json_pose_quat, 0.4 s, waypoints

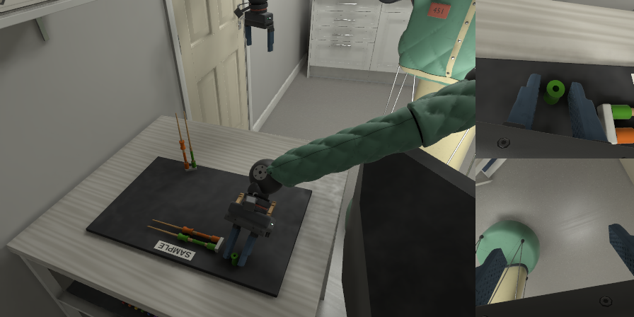R 511 -535 1099, 0 0 -100, 0 -100 0, 110. L 1110 6 852, 74 22 -64, 28 -96 0, 31. Base. Camera 1372 388 1492, -49 -64 -60, -76 64 -6
{"right": {"position": [0.511, -0.535, 1.099], "rotation": [0.001, -1.000, 0.000, 0.001], "gripper": 0.110}, "left": {"position": [1.110, 0.006, 0.852], "rotation": [0.062, -0.897, -0.130, -0.419], "gripper": 0.031}, "base": [0.000, 0.000, 0.000]}

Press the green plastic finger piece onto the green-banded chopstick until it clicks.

{"left": {"position": [1.110, 0.005, 0.853], "gripper": 0.000}}
